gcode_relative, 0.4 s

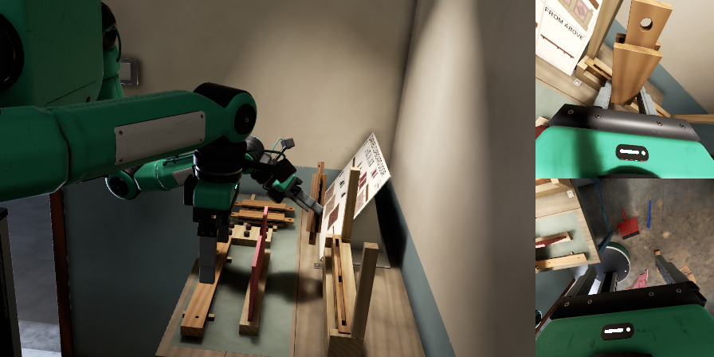R 480 -300 1138, 0 0 -100, 0 -100 0, 110. L 636 202 1005, 82 0 -57, 29 -87 40, 44. Base. Camera 585 -981 1519, -5 93 -35, 99 8 7

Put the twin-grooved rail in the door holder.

T1 G91 G1 X0.1 Y-0.4 Z0.0
T2 G91 G1 X36.1 Y-85.0 Z-5.8 A19.6 B-1.6 C-13.2 S34.6
